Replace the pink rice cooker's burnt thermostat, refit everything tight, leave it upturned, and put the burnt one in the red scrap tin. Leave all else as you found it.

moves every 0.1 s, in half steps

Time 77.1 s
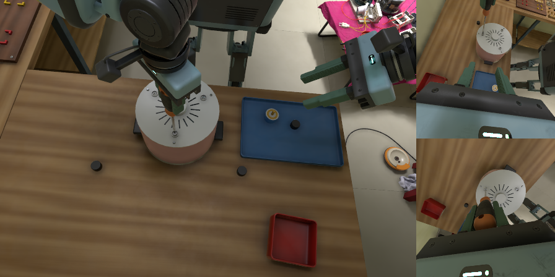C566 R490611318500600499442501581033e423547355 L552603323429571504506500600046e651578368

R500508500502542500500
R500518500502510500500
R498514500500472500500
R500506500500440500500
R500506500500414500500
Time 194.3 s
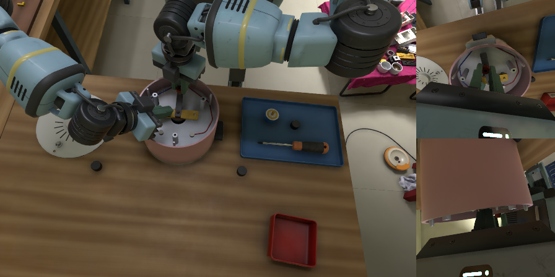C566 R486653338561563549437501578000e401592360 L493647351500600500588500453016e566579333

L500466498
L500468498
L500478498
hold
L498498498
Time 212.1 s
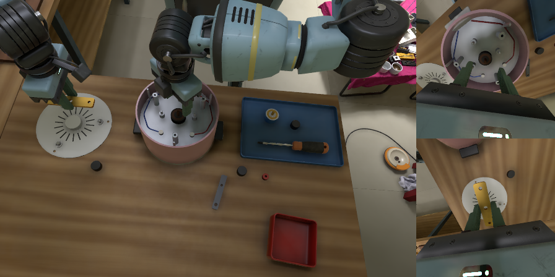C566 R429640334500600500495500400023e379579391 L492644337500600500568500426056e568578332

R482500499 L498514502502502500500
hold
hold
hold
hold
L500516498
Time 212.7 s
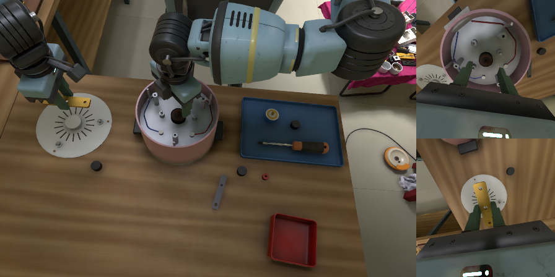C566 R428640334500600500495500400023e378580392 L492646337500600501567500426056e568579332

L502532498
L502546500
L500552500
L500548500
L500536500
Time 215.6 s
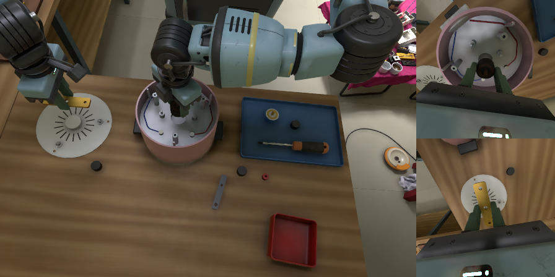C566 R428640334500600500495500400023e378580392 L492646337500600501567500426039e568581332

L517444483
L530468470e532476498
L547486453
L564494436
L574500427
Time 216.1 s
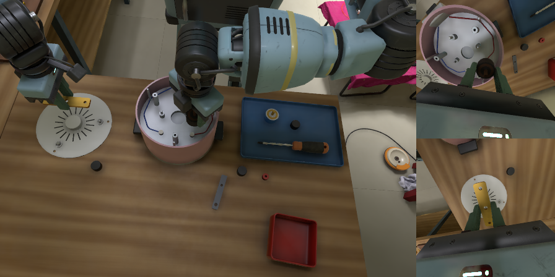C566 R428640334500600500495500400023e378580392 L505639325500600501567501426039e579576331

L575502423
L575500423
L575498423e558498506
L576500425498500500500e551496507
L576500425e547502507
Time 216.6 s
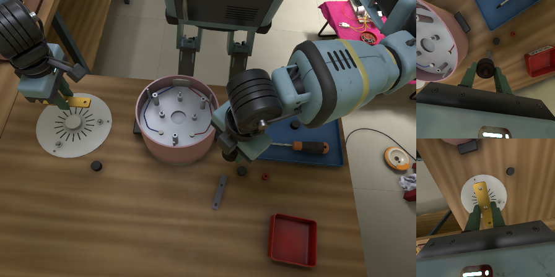C566 R428640334500600500495500400023e378580392 L526640304500600501567500426039e596577332

Re500492500 L576500425e539506508
L575498423e530504506
L575498423e526506506
R500502500 L576502425e516506503
L576498425
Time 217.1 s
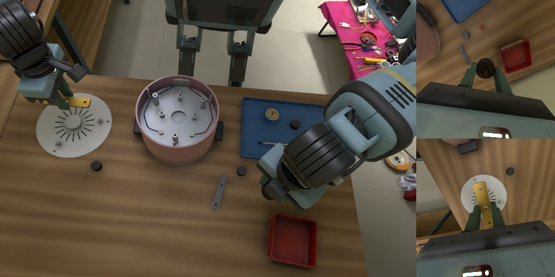C566 R428640334500600500495500400023e378579392 L547640282500600501567500426039e604579334

L574502427
L566512434
L558524440
L545540453
L534556464
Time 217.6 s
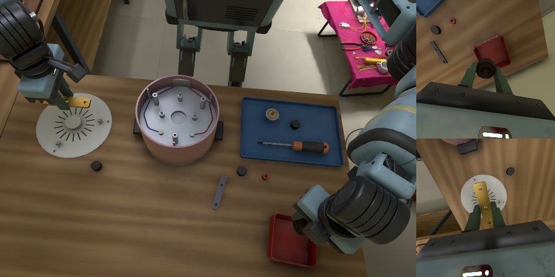C566 R428640334500600500495500400023e378579392 L563646267500600501567501426039e602584333

L521572477
L509578489e484536497
L504564496
L500542498
L500520500
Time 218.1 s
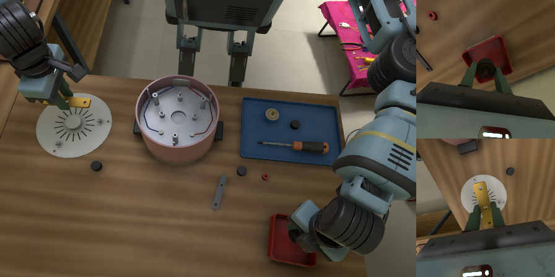C566 R428640334500600500495500400023e378579392 L565663264500600501567500426039e597593332

L500504500
hold
hold
L504512500
L508528498
L506544498
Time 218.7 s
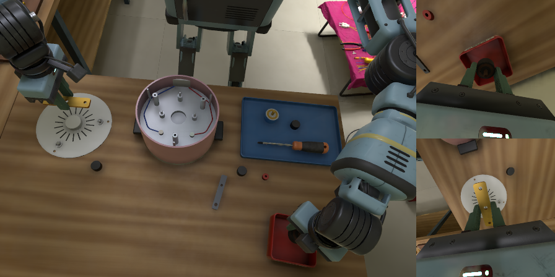C566 R428640334500600500495500400023e378579392 L566666264500600500567500426039e597595333

L502552500
L500546500
L500532500
L500524500
L500520500
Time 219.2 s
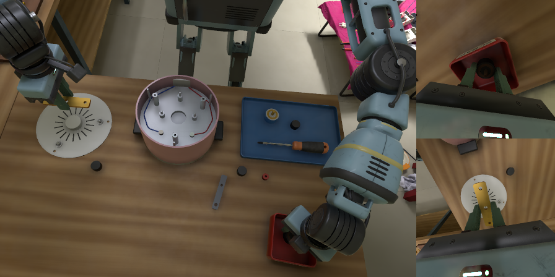C566 R428640334500600500495500400023e378579392 L566677264500600500567500426039e593601333

hold
hold
hold
L500504500500500500517
hold
hold
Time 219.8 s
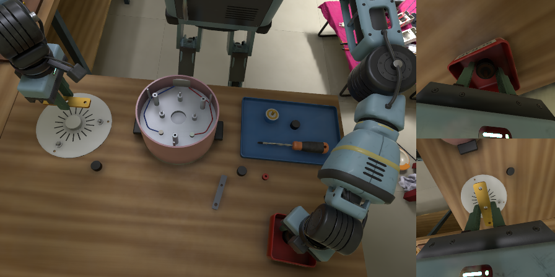C566 R428640334500600500495500400023e378579392 L566678264500600500567500426055e593602333

hold
L500490500
L500476500
L500456502
L500438502e524458497
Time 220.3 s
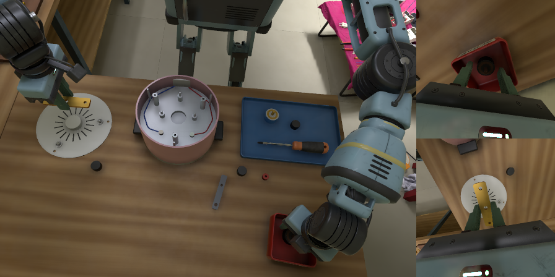C566 R428640334500600500495500400023e378579392 L566673264500600500567500426056e595600333

L501438510
L498456528
L497478550
L494492572
L493498591
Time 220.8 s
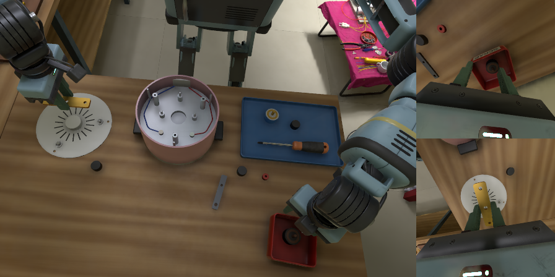C566 R428640334500600500495500400023e378579392 L565663275500600500567500426056e610591336

L492500603e570484528
L493502609e562484528
L493502609e554490529
L493502609e548494527
L491500611e542496526
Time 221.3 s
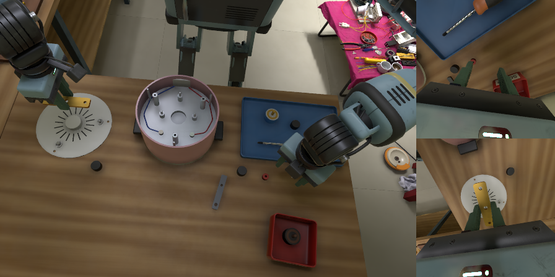C566 R428640334500600500495500400023e378579392 L563663304500600500567499426056e627588344

L491502611e536500524
L493502609e527500520
L493504609
L491500609
L492500603
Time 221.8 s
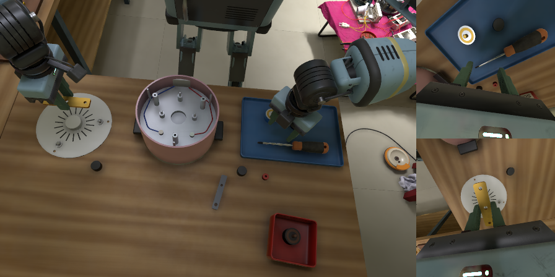C566 R428640334500600500495500400023e378579392 L561663334500600500567500426056e635589349

L493504585
L496508562e500506500
L498516534e496506498
L499518514
hold
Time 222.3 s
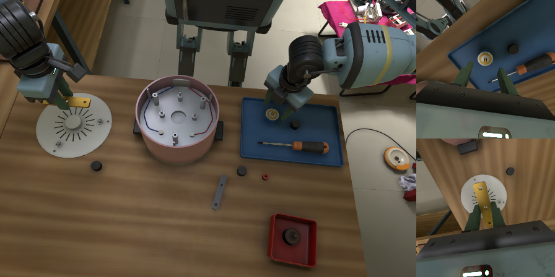C566 R428640334500600500495500400023e378579392 L560665349500600500567500426056e635591350

hold
hold
L502510502
L504524506
L504538508
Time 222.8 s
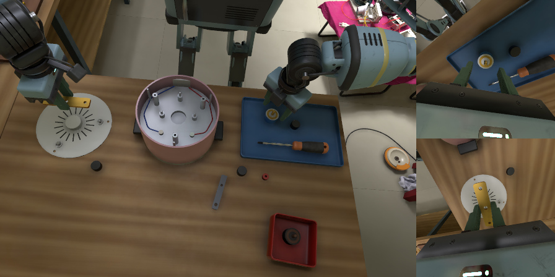C566 R428640334500600500495500400023e378579392 L561668350500600500567500426056e635593350

L502544504
L500540502
L500530500
L500516500
hold
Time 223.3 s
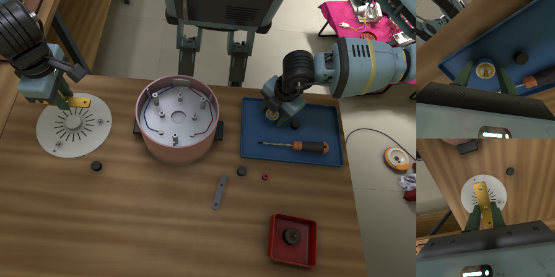C566 R428640334500600500495500400023e378579392 L561677350500600500567500426056e634598350

hold
L500500500500500500477
hold
hold
hold
hold
L500500500500500500493
L500500500500500500504
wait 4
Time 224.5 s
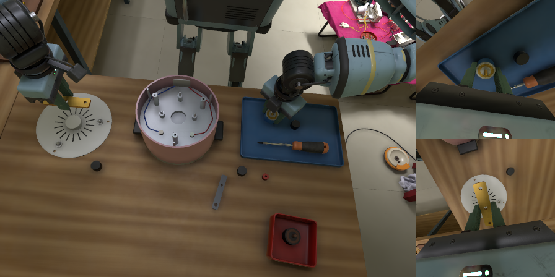C566 R428640334500600500495500400023e378579392 L561677350500600500567500426039e634598350

L500486500
L500466500
L500438500e506460500
L500416500e506446500
L498404500
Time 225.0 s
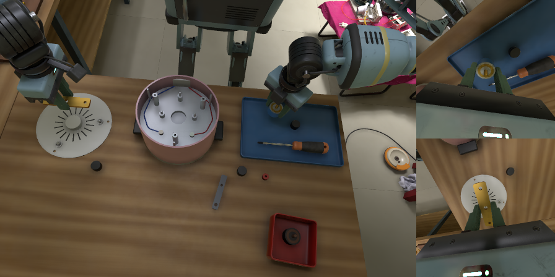C566 R428640334500600500495500400023e378579392 L561665350500600500567500426039e636590350

L494404500
L482414497
L468430494
L449446491
L435460488e433472458
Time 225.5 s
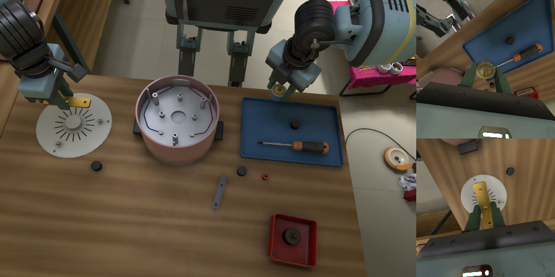C566 R428640334500600500495500400023e378579392 L554643349500600500567500426039e630579346

L421476483e417478453
L409488482e407488454
L401496480e399492458
L399500480
L399500482
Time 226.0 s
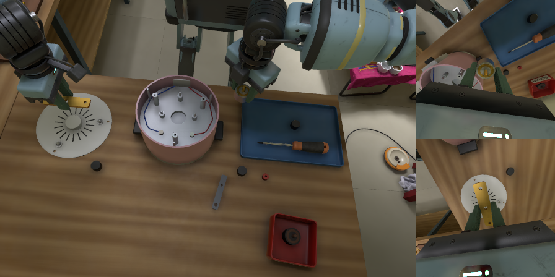C566 R428640334500600500495500400023e378579392 L529640344501600500567500426039e604575334

L397500482
L397500480
L401500480e403502494
L407502482e410500499
L419506483e424508503
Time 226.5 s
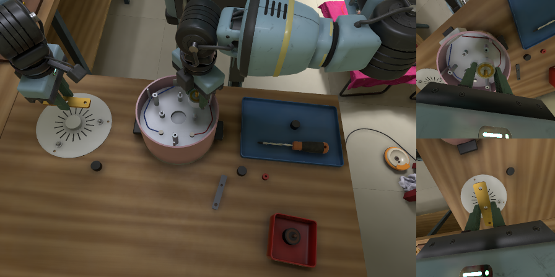C566 R428640334500600500495500400023e378579392 L501640339501600501567500426039e577577331

L443518487e444516503
L465534492e466520504
L486550495e484526501
L496558498e494532500
L500554498e498530500
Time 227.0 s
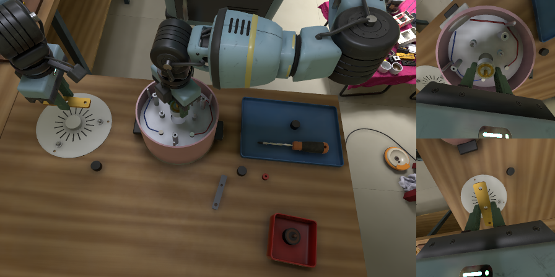C566 R428640334500600500495500400023e378579392 L492651337501600500567500426039e568583332

L500534498e498518500
L502522502e500512500
Le500502500
hold
L500500500
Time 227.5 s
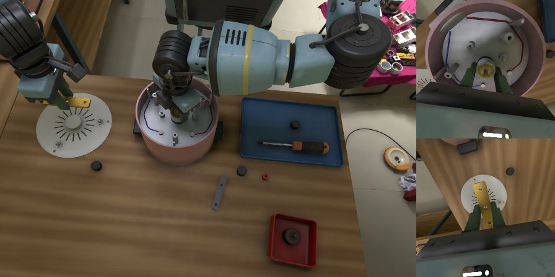C566 R428640334500600500495500400023e378579392 L492656337500600500567500426039e567586332

hold
L500502500
L500508500
L500510500
L500510500
L500512500
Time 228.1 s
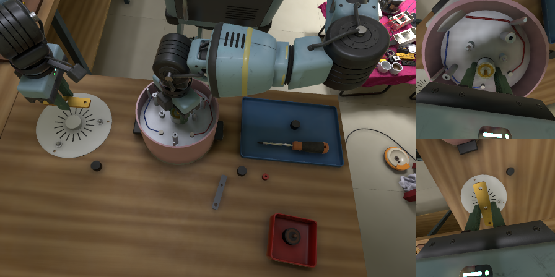C566 R428640334500600500495500400023e378579392 L492657337500600500567500426039e567587332

L500512500
L500510500
L500508500
hold
hold
hold
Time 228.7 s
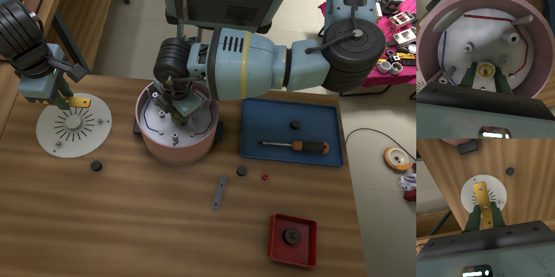C566 R428640334500600500495500400023e378579392 L492660337500600500567500426039e567588332

L500500500500500500517
hold
hold
hold
L500492500
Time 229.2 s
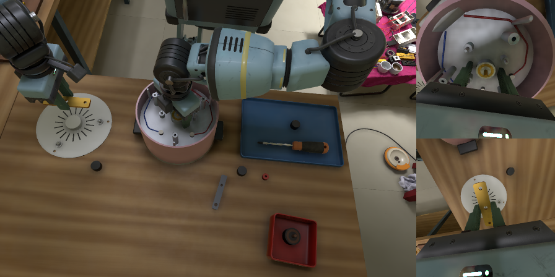C566 R428640334500600500495500400023e378579392 L492660337500600500567500426056e567589332

L500478500
L502456500
L502434498
R508500502 L507432488502496500478e512458499
R524500501 L518450473502490500500
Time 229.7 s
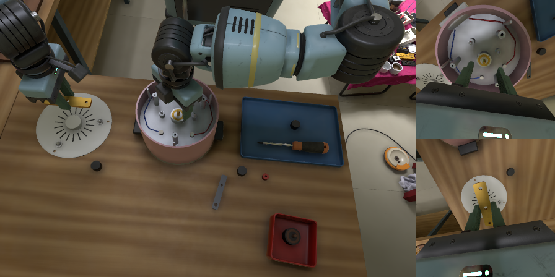C566 R429640334500600500495500400023e379579392 L493645335500600501569500428044e569581332

R550500501 L533470452500484500500
R578500503 L546488431500476500500
R598500504 L553498417500472500500
R609500505e549482421 L559500408500470500500
R609500505e553478423 L559502410500470500500
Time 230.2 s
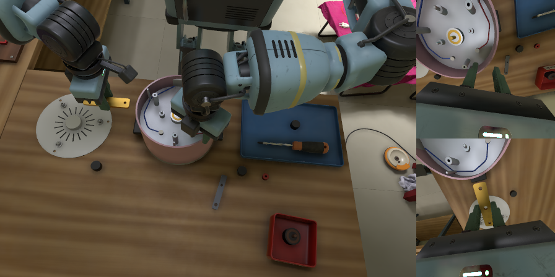C566 R453640335500600500495500400023e387576377 L507643314500600501584501446034e580580331

R609498505e561486422 L557506412500472498500
R611498505e571488422 L551516421498474498500
R609502505e580490425 L544530433498476500500
R602500504e578492435 L535542444498482500500
R592504504e575496445 L527558456500486500500
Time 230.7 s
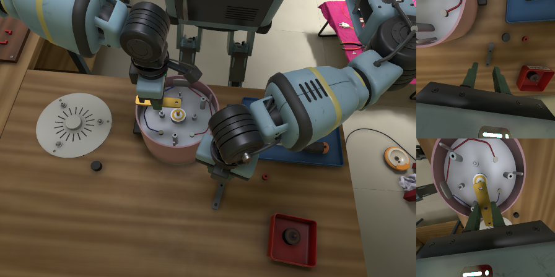C566 R483640336500600500495500400023e407572356 L519651295500600501594500466034e586584331

R570516504 L518572471500490500500
R544532503 L511580481498494500500
R522540501 L504574492e490534501
R508540500 L500556496500498500500
R500528500 L500532500
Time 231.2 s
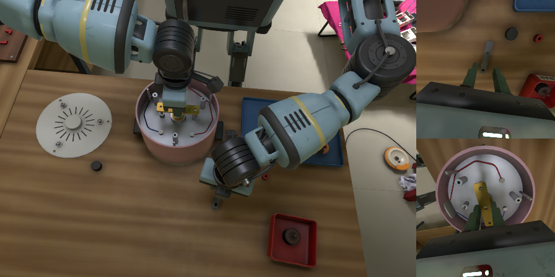C566 R492649336500600500495500400023e418576348 L521669291500600501596500470034e584594331

hold
L500502500
hold
hold
R500500498
hold
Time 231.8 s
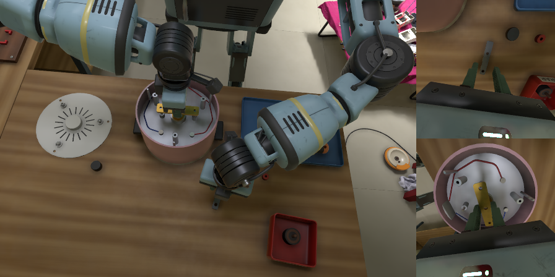C566 R491650336500600500495500400023e417577348 L521670291500600501596500470034e584595331

R500504500
R500506502
R500508502
R500510500
R500510500
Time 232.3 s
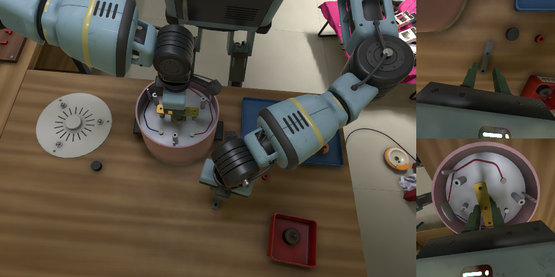C566 R491652336500600500495500400023e418579348 L521670291500600501596500470034e584595331

R500510500
R500510500
R500510500
R500510500
R500510500
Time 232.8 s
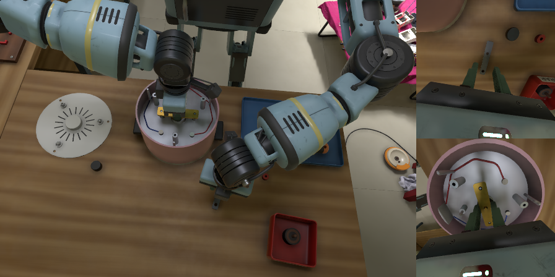C566 R491655336500600500495500400023e418580348 L521670291500600501596500470034e584595331

R500508500
R500506500
R500504500
hold
hold
R500502500500500500519
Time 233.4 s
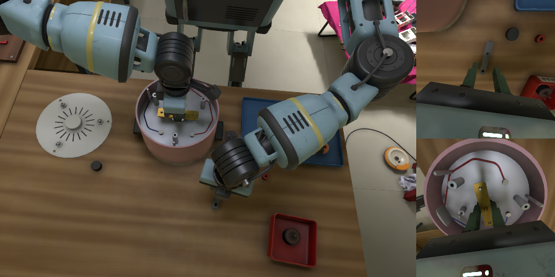C566 R491656336500600499495500400023e418581348 L521670291500600501596500470034e584595331

hold
hold
hold
R500494500 L500506500
R500482500 L500516500
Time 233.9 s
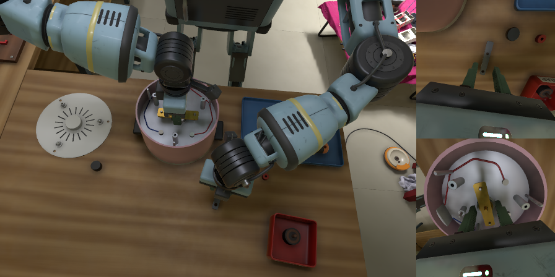C566 R491655336500600500495500400042e418581348 L521671291500600501596500470034e584595331

R500464500 L500530500
R500446500e496462506 L500542500
R500444500e498462506 L500544500
R500458500 L500536500
R500478500 L500524500
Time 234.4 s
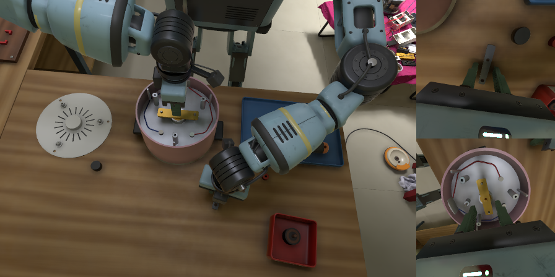C566 R491643336500600499495499400042e417574349 L521681292500600501596500470034e582601332

R500490500
L500500500
R500500500
hold
L500500500500500500476
hold
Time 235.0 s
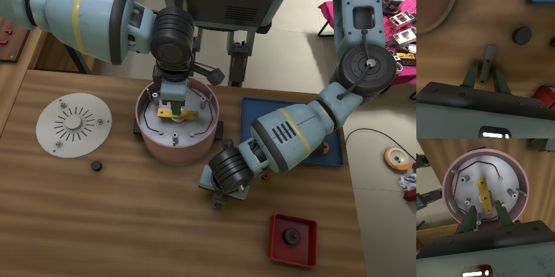C566 R491642336500600499495499400042e417573349 L521681292500600501596500470028e582602332

hold
hold
hold
hold
R484500501500490500522 L500484500
R464500500500478500500 L500466500
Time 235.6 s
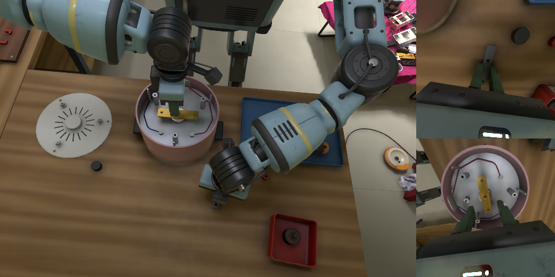C566 R489642336500600499501499400058e416573350 L521679292500600501596500470015e582601332

R436500502500464500500 L500438500
R412500503500450500500 L500416502e514448493
R398500504500440500500 L498400502
R394500502500436500500 L496402506
R392500503500436502500e423508581 L491414517500498500500
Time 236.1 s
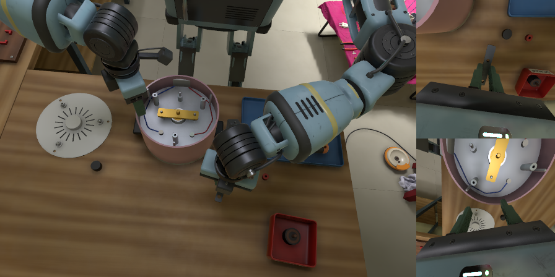C566 R463643337501600500550499414064e395576365 L520655293500600500596500471015e586589331

R394500502500436502500e433506582 L486426527500496500500
R394500502500436500500e441510586 L478442541500494500500
R394500502500436500500e449512585 L469458556502494500500
R396502504500438502500 L460476571502492500500e488478501
R400510504500440502500 L457492585500488498500
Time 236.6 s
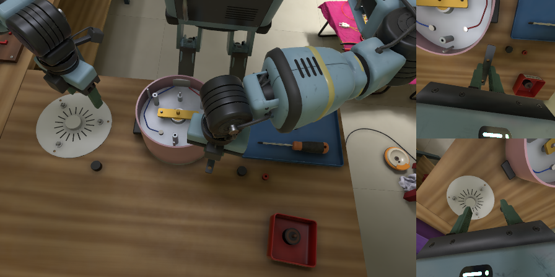C566 R434643338500600500590500457064e380579389 L512643308500600500597500477015e586580331

R414518501498446500500 L453492589500488500500
R426534502500454500500 L452500593502488500500
R442548502500464502500 L449502591502488500500e460494500
R456562501500474502500 L449502591500488500500e456490503
R470574500500482500500 L453502589500488500500e454492505
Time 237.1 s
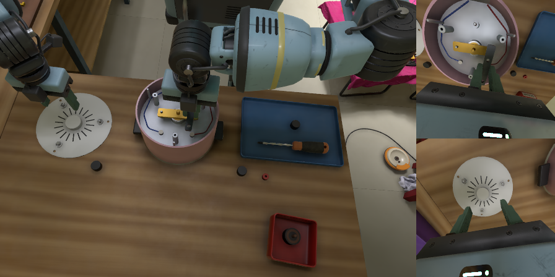C566 R417656339500600500600500491064e375584401 L499643333501600500599499489015e576578331

R482578499498490500500 L457502581500488502500
R492564500 L468514562502490502500
R498542500500498502500 L478526541502494500500
R502520498 L489532521
R502506500500500500500 L496530508
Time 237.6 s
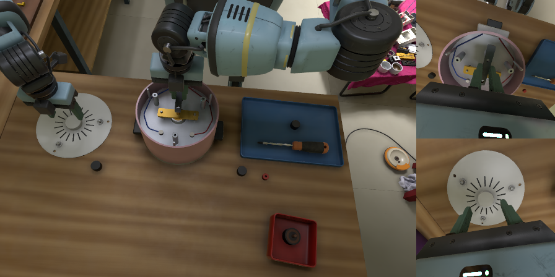C566 R416668339500600500600500495064e376587399 L493648346501600501600499495015e567580332

L498516502
hold
hold
hold
L500502498
L500506498
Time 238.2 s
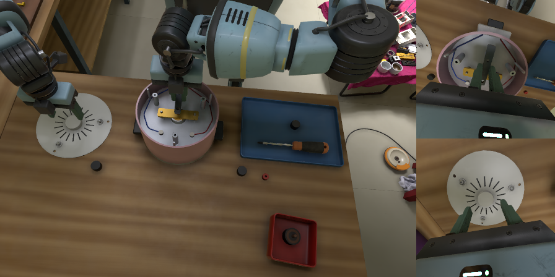C566 R416668339500600500600500494064e376587399 L492650346500600501600500495015e567581332

L500508500
L500510500
L500510500
L500510500
L500510500
